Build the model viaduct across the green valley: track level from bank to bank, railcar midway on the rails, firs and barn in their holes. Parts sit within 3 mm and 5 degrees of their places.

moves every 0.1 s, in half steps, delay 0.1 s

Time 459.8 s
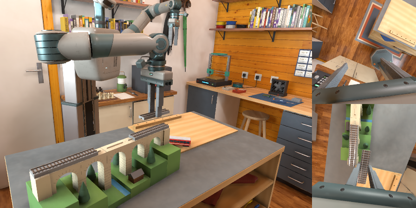C517 R502568444501600501433500574031e422507422 L532508650500600499466499406128e485448717

R428496379
R428498377
R430500377498498500500
R430502379498496500500
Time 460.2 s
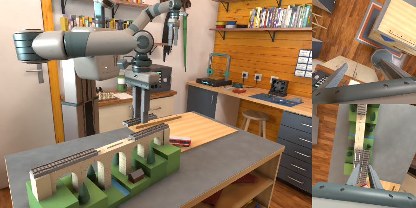C517 R491567427500600501432499573031e407507420 L532508650500600499466499406128e485448718

R431502384
R436504390
R446510406500498500500
R458520426
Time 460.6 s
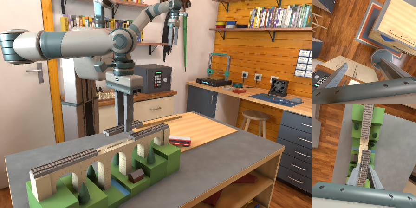C517 R478567405500600501430500572031e397508420 L532508650500600499466499406128e485448718

R474526452
R488528472
R496522487
hold
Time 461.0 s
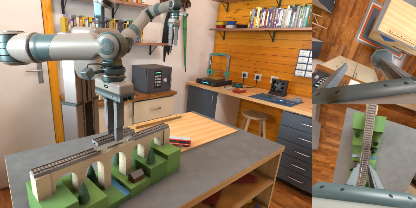C517 R473570398500600501430500571031e393509421 L532508650500600499466499406128e485448718

hold
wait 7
R503504496
R505506497498498500500
R505508497
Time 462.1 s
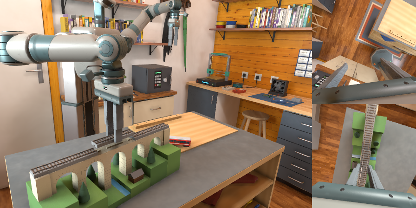C517 R473571398500600500430500571031e393509421 L532508650500600499466499406128e485448718

R504510499
R502510498
R503512496
R501514496
